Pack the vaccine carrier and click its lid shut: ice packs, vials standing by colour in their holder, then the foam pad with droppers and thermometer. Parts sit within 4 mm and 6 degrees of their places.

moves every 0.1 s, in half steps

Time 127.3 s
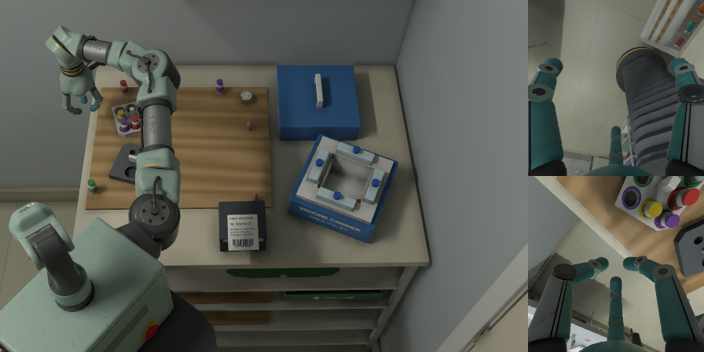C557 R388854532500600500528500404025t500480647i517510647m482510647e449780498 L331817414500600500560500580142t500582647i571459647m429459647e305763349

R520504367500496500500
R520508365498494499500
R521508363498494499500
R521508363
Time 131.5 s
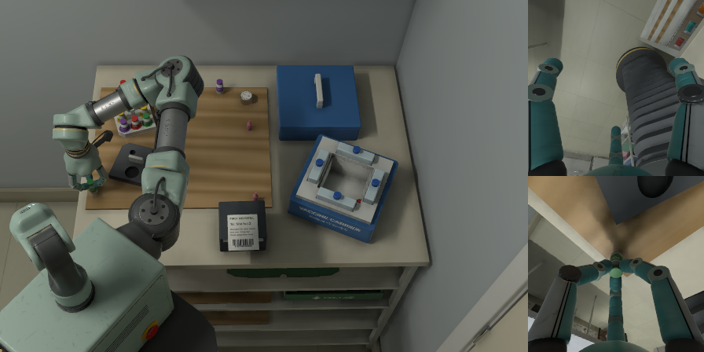C557 R396866481500600500533500405013t500486646i512507646m487507646e460785498 L331817414500600500560500580142t500582647i571459647m429459647e305763349

R503490503
R504476512
R511464535
R519458563
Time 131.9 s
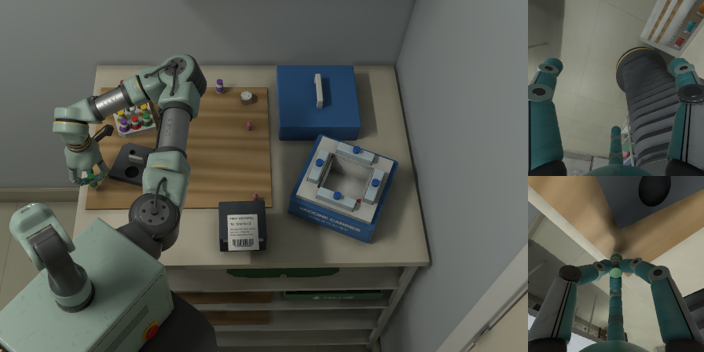C557 R397863484500600500533500405013t500486646i512507646m487507646e462784498 L331817414500600500560500580142t500582647i571459647m429459647e305763349

R527456589
R530456605
R532454612
R531454614500498500500
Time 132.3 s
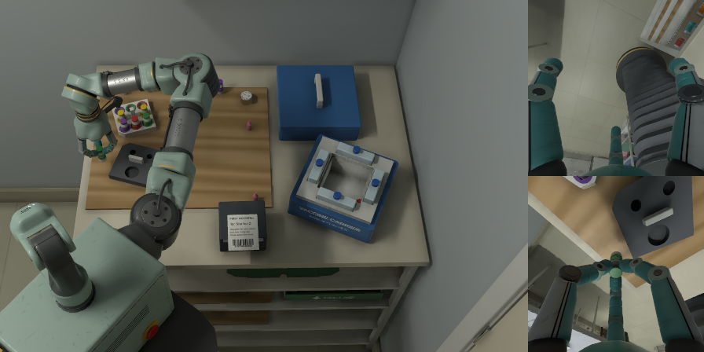C557 R402855503500600500533500405013t500486646i512507646m487507646e470781497 L331817414500600500560500580142t500582647i571459647m429459647e305763349

R533454615
R533456615
R534462617
R534468617
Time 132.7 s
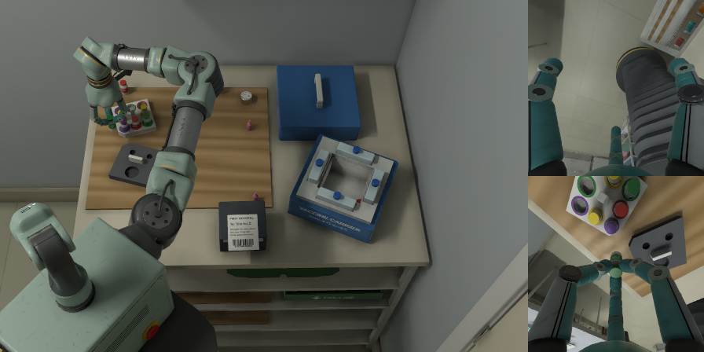C557 R408849524500600499533499406013t500486646i512507646m487507646e473779496 L331817414500600500560500580142t500582647i571459647m429459647e304763349

R534480617
R532496617
R529522603
R522546579e444520510
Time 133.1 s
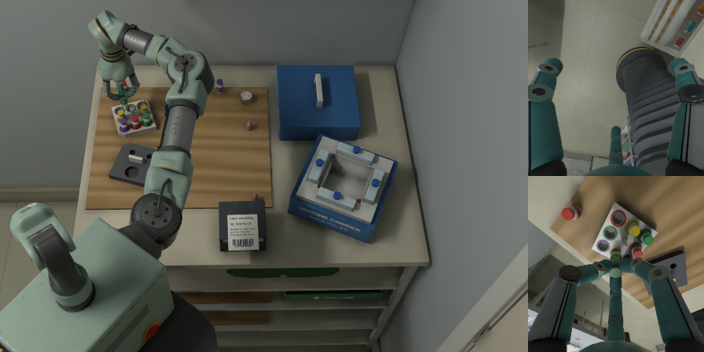C557 R413850544500600499533499406013t500486646i512507646m487507646e467779497 L331817414500600500560500580142t500582647i571459647m429459647e304763349

R513558549
R507552523
R504536506
hold
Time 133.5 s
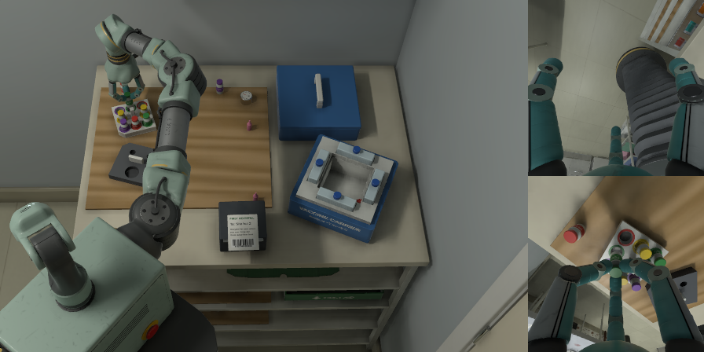C557 R415859549500600499533499406013t500486646i512507646m487507646e462783498 L331817414500600500560500580142t500582647i571459647m429459647e304763349

hold
Ri483492490m517492491
hold
hold
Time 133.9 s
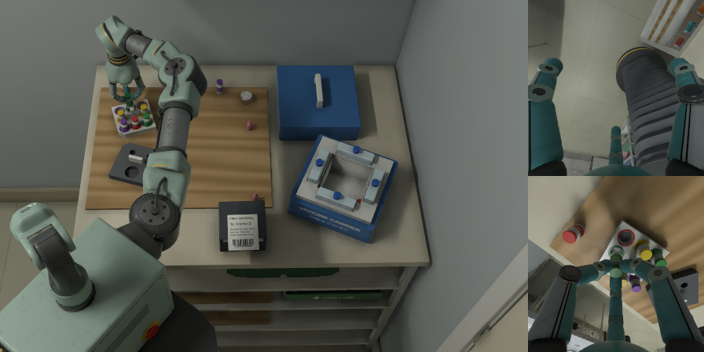C557 R415859549500600500533500406013t500486646i512507646m487507646e462784498 L331817414500600500560500580142t500582647i571459647m429459647e304763349

R501502498
R503506499
R501510498
R501512496
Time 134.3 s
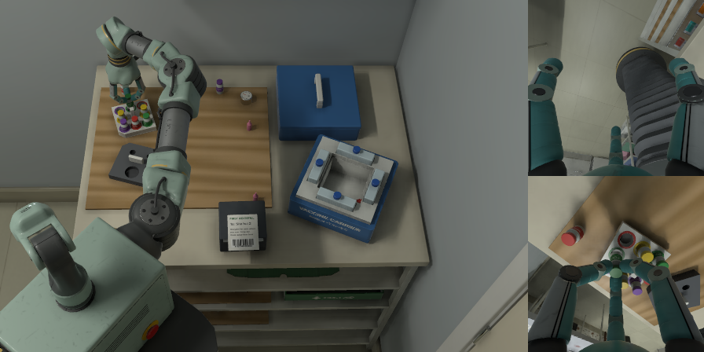C557 R415861549500600500533500406013t500486646i512507646m487507646e462784498 L331817414500600500560500580142t500582647i571459647m429459647e304763349

R501516496
R501520496
R501520496502500501500
R501516496
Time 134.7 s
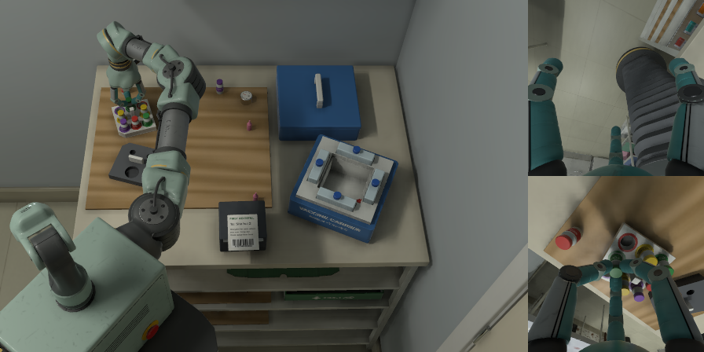C557 R415865549500600500533500406013t500486646i512507646m487507646e461786498 L331817414500600500560500580142t500582647i571459647m429459647e304763349

R501510496
hold
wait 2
R501496496t500506498i491495496m509496496
R501494496t500501500i499500500m501500500
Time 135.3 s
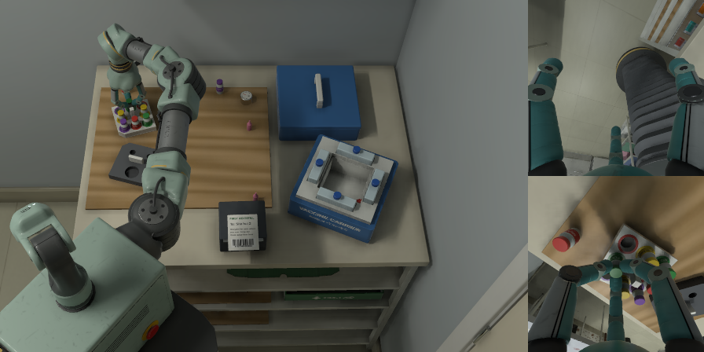C557 R415866549500600500533500406013t500486646i512507647m487507646e461787498 L331817414500600500560500580142t500582647i571459647m429459647e304763349

R501492496t500499500i501501500m499501500
R501488498500502500500t500497499i502501499m498501499
R500476500502506501500t500496499i503502499m497501499
R496462507504514501500m497501500
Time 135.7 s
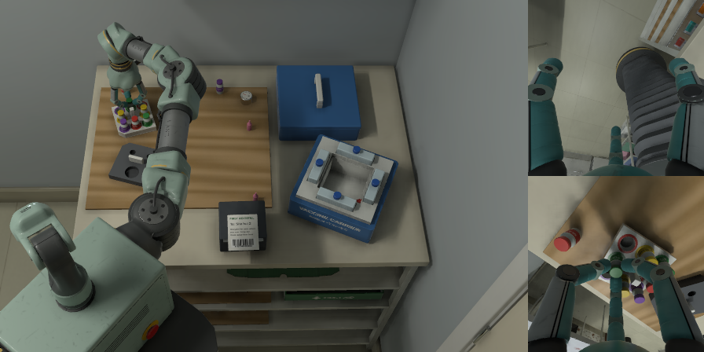C557 R415864549500600500532500405019t500483646i515509646m485509646e462786498 L331817414500600500560500580142t500582647i571459647m429459647e304763349

R488458530508538503500i503502500
R478462554513562506500m499501500
R472476571514578509500t500499501
R471490573515576511500
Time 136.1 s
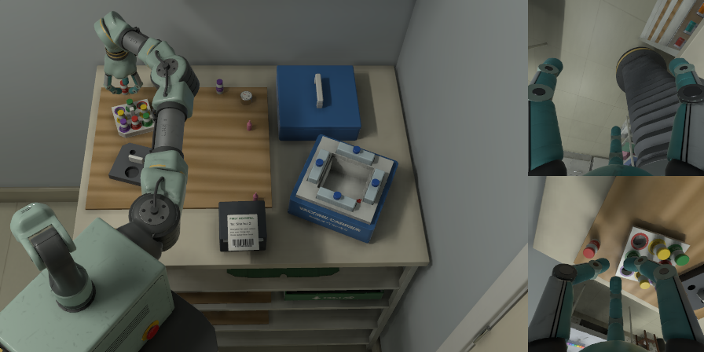C557 R411858557498600507502507400023t500481646i517510646m483510646e456785499 L331817414500600500560500580142t500582647i571459647m429459647e304763349

R476502557512560508500
R484508541509538505500t500499500
R492506518505520504500
hold
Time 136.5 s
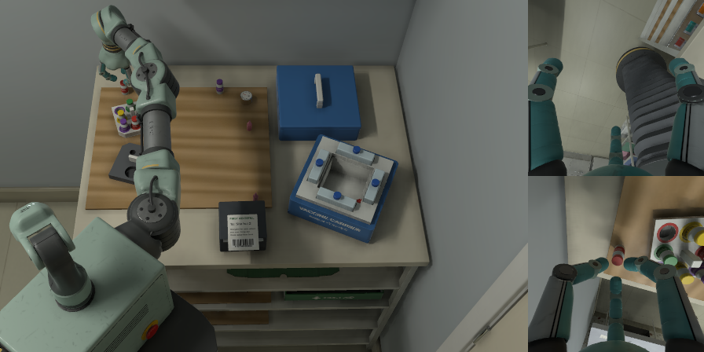C557 R408860567496599512473511404025t500480647i518511646m483510646e445789498 L331817414500600500560500580142t500582647i571459647m429459647e304763349

R501496496502502501500
hold
hold
R502498494t500498500i502501500m498501500
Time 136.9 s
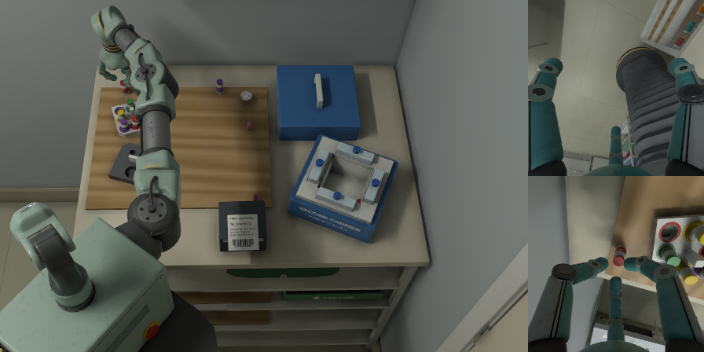C557 R408860567496599513472511405025t500479646i518511646m483510646e445789498 L331817414500600500560500580142t500582647i571459647m429459647e304763349

R504502493
R504508493
R504512493
R502518494
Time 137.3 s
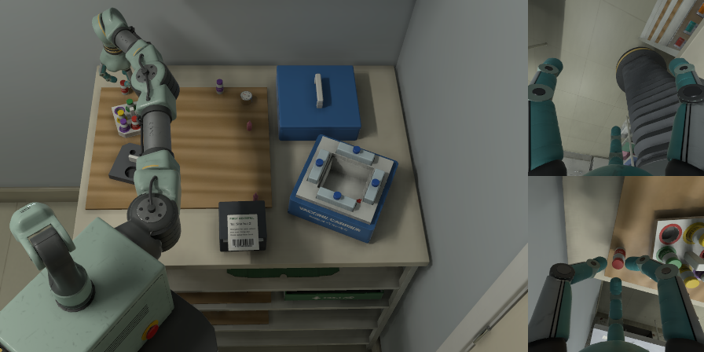C557 R408862567496599513472512405029t500478647i519512646m481511646e446790498 L331817414500600500560500580142t500582647i571459647m429459647e304763349

R502520494
R500520494
R500514494
R500508494
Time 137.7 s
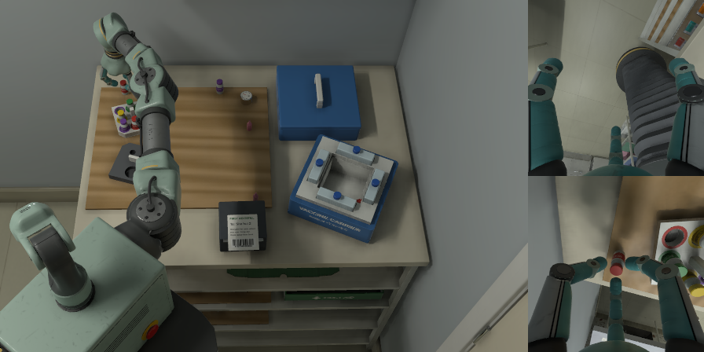C557 R408866567496599513472511405029t500477647i519512646m481511646e445792498 L331817414500600500560500580142t500582647i571459647m429459647e304763349

hold
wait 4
R503494492
R503494491
hold
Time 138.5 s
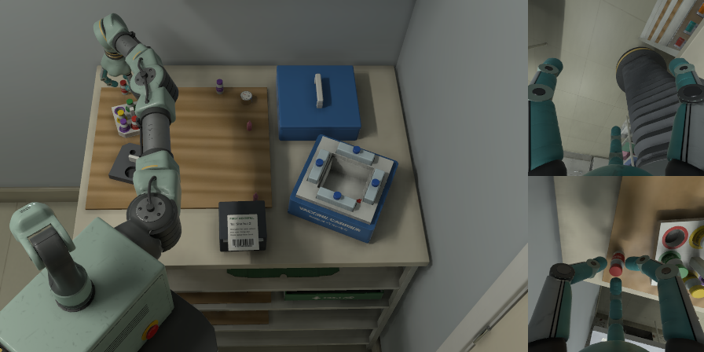C557 R408866567496599513472512405029t500477647i519512646m481511646e445792498 L331817414500600500560500580142t500582647i571459647m429459647e304763349

hold
hold
hold
Rt500505500i496497500m504498500
hold
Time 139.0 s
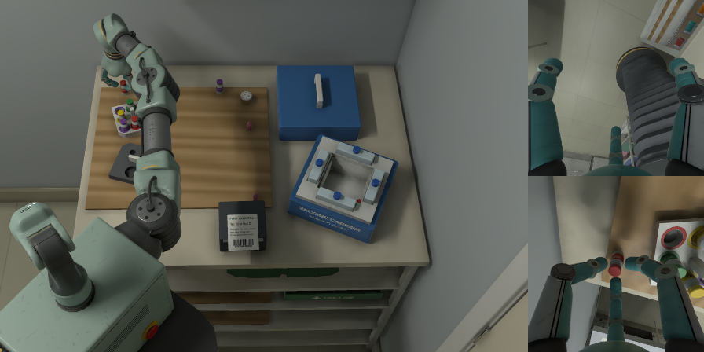C557 R408866566496599513473512405025t500480647i518510647m482510646e446792498 L331817414500600500560500580142t500582647i571459647m429459647e304763349

Rt500505500
Rt500505500i496498500m504498500
Rt500505500i496498500m504498500
Rt500505500i496498500m504498500
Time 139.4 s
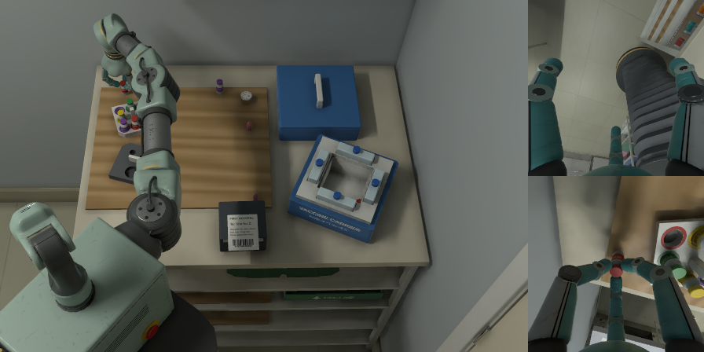C557 R408866566496599513473512405016t500485647i514508647m486509647e446792498 L331817414500600500560500580142t500582647i571459647m429459647e304763349

Rt500499500i498499500m499500500
Rt500505497i494496496m506496496
Rt500510495i488493493m512492493
hold
Ri490494494
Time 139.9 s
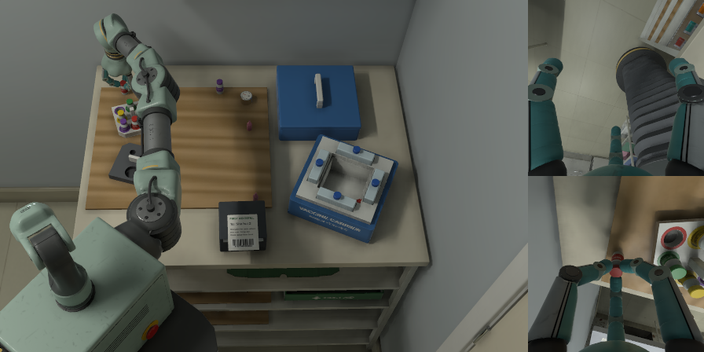C557 R408866566496599513472511405013t500486646i512507646m486508646e446792498 L331817414500600500560500580142t500582647i571459647m429459647e304763349

hold
R502488494501496498500
R502474494501494498500i490494495
R509456486499480497500
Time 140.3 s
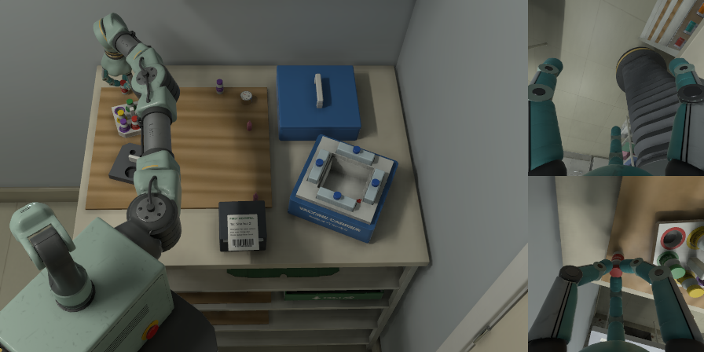C557 R408865566497599513474512404013t500486646i512507646m486508646e446792498 L331817414500600500560500580142t500582647i571459647m429459647e304763349

R522442472495462496500
R540442457493442496500
R554454440491426495500
R558474435493424496500
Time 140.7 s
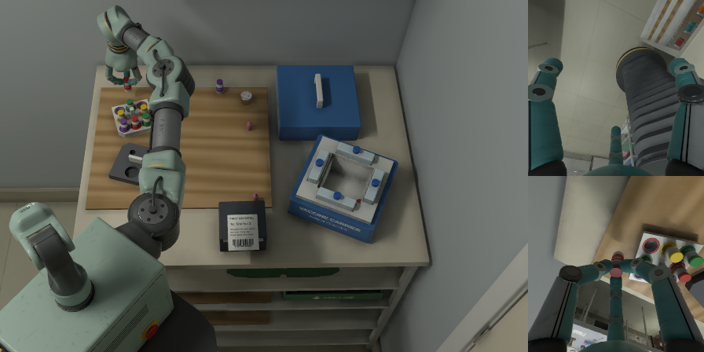C557 R414856561496600509504509400013t500486646i513507646m486508646e458785499 L331817414500600500560500580142t500582647i571459647m429459647e304763349

R555492438493432496500t500510495i488493493m513493493
R542508451495448496500t500511494i487492492m514492492
R525516468496466499500t500509496i490494495m511493495
R513518481498480499500
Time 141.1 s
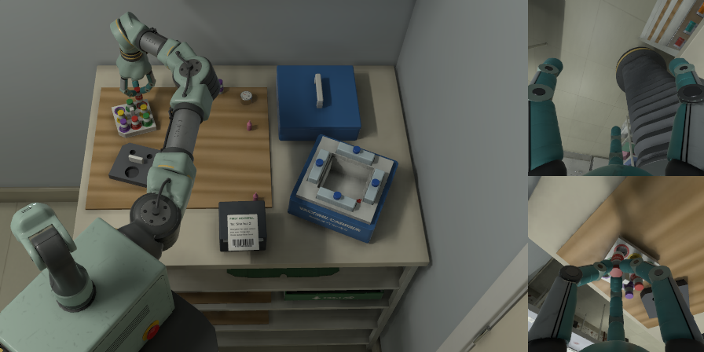C557 R422857552496600504538506408013t500486646i512507646m487508646e471784497 L331817414500600500560500580142t500582647i571459647m429459647e304763349

Rm511493494
hold
hold
hold
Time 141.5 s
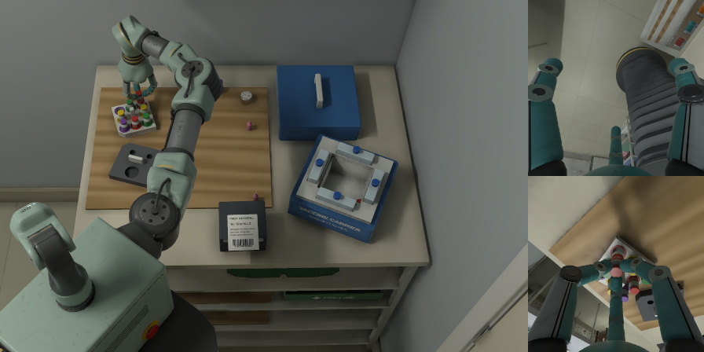C557 R422859551496600504542505409013t500486646i513507646m487508646e471785497 L331817414500600500560500580142t500582647i571459647m429459647e304763349

hold
R501496498
R500496500
hold
hold
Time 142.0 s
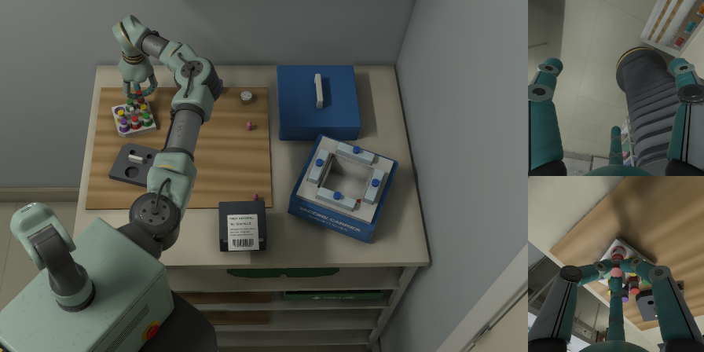C557 R422859552496600504541505409013t500486646i513507646m487508646e471785497 L331817414500600500560500580142t500582647i571459647m429459647e304763349

hold
R499500496498500499500
R499506497499500497500
R499512497
R501514498
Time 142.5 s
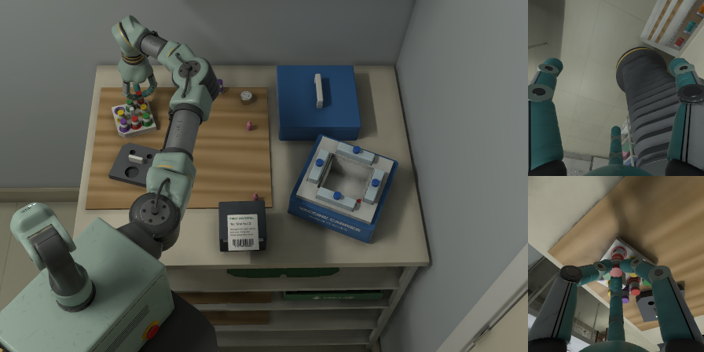C557 R422860552496600503541504409013t500486646i513507646m487508646e469785497 L331817414500600500560500580142t500582647i571459647m429459647e304763349

R501518496
R501520496
R501520496i489495494m510492494
R501516496
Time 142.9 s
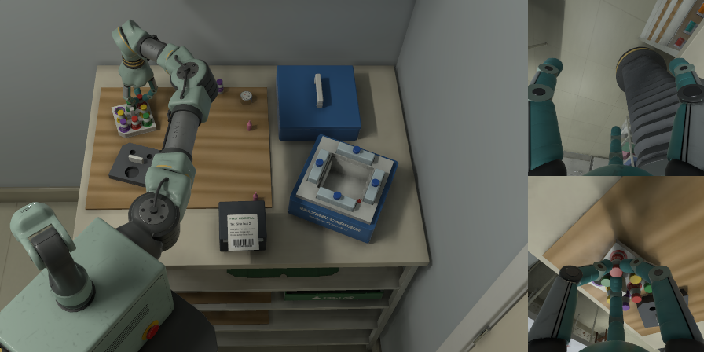C557 R422864552497600503541504409013t500486646i513507646m487508646e469787497 L331817414500600500560500580142t500582647i571459647m429459647e304763349

R501510496
hold
Rt500510495i489494494m511493494
Rt500511494i488493493m513492492
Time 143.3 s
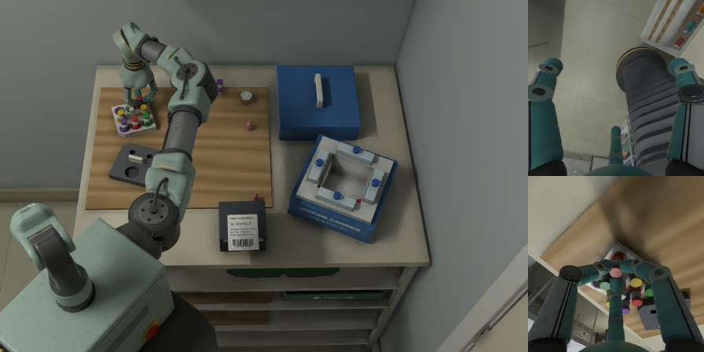C557 R422865551496600503541504409013t500486646i512508646m486507646e469788497 L331817414500600500560500580142t500582647i571459647m429459647e304763349

Rt500512494i486492492m515491491
Rt500509496i489494494m512493494
R501498496t500503499i496498498m504497498
R501496496t500499500i501500500m499500500
R501494496t500498500i502501500m498501500
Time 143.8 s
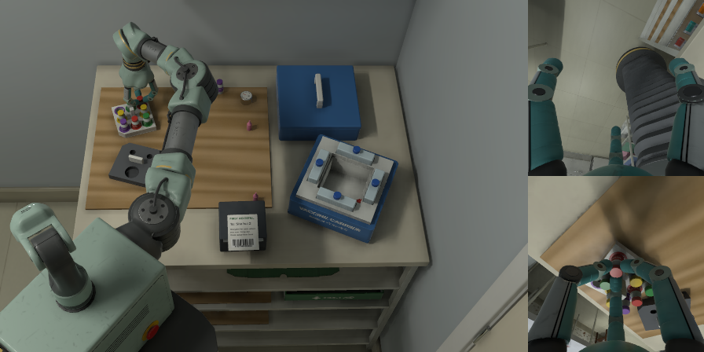C557 R422865552496600503541504409015t500486647i513508646m486508646e469788497 L331817414500600500560500580142t500582647i571459647m429459647e304763349

R501490496t500497500i503502500m497501500
R507476498t500496500i503502500m497502500
R516460501i502501500
R549456512503498499500t500497500m499501500
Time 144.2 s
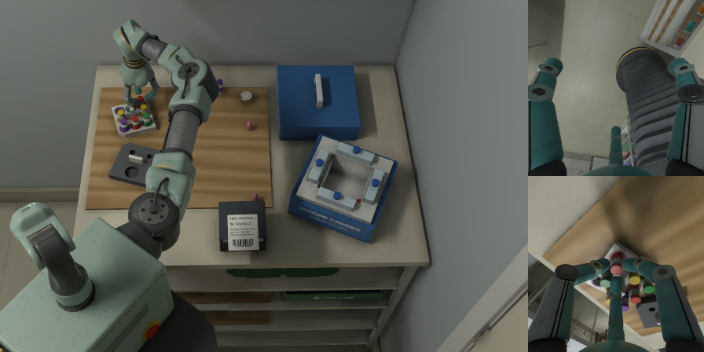C557 R423863552497600503541504409022t500481647i516510646m483510646e470786497 L331817414500600500560500580142t500582647i571459647m429459647e304763349

R583464522i501500500
R612478530503496497500
R626488534505494497500
R629494535506494496500
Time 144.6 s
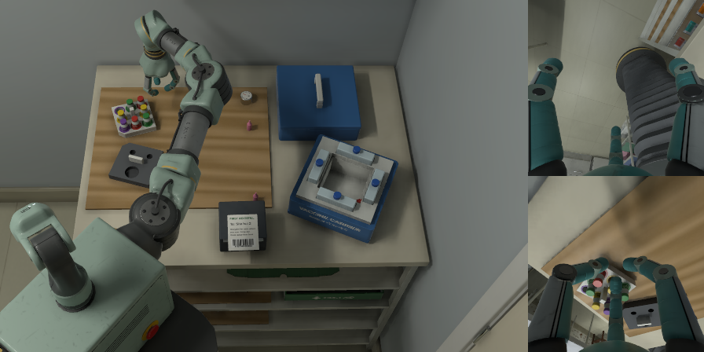C557 R440858557498600505543505410024t500480647i517510646m482510646e478785495 L331817414500600500560500580142t500582647i571459647m429459647e304763349

R629494535506494494500
R628494535506494494500
R624494533506494496500
R616496531506494496500
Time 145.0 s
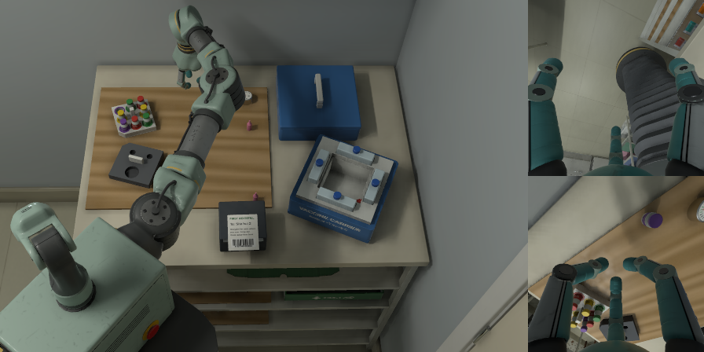C557 R462858564500600508547507412024t500480647i517510646m482510646e485787493 L331817414500600500560500580142t500582647i571459647m429459647e304763349

R602500528
R578504520
R552508514503498499500
R526506505i501500500
